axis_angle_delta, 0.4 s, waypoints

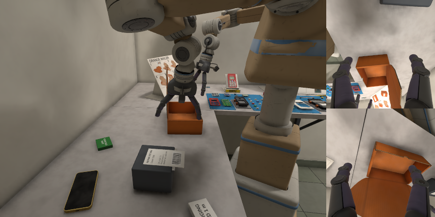R 367 -111 146, 17 22 -96, -73 68 2, 126, tips 0 -74 146, 0 74 147. L 290 219 145, 20 -21 -96, 86 51 7, 126, tips 0 74 146, 0 -74 147. Base. Camera 7 742 412, 51 -77 -38, -84 -55 -1

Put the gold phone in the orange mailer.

right position: 0.0 0.0 0.0; rotation: -0.86 0.50 -0.15 0.1; index: 0.0 -0.1 0.0
left position: 0.4 0.8 0.0; rotation: 0.50 0.48 0.72 0.4; thumb: 0.0 -0.7 0.0; index: 0.0 0.6 0.0
base: 0.0 0.0 0.0
